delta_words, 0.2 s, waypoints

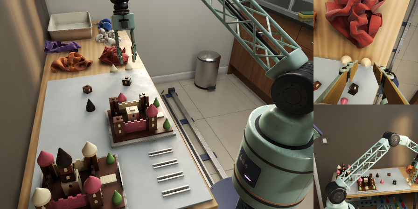R -168 607 1260, 9 95 -28, 95 0 30, 58. Base. Camera 1454, 0 60 80, 100 0 0

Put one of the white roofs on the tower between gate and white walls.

R right 2 down 24 near 7 tipaway 0 B500500500
